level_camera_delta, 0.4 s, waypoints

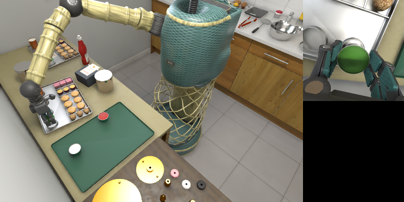R -563 873 636, 0 100 0, 57 0 -82, 58. Base. Camera 938, 2 74 67, 100 -2 0

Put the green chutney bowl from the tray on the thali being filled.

R498525501499499500511 B500500500
